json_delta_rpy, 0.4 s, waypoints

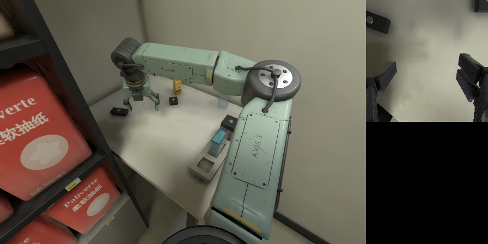R 678 339 105, 25 12 -96, 45 -89 0, 94. Base. Head 18 45. Camera 234 25 531, 68 22 -70, 31 -95 0

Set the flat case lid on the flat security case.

{"arm": {"position": {"x": 22.6, "y": 154.4, "z": -47.7}, "rotation": {"roll": 3.0, "pitch": -4.9, "yaw": -19.9}}, "head": {"pan": 0.1, "tilt": -0.1}}
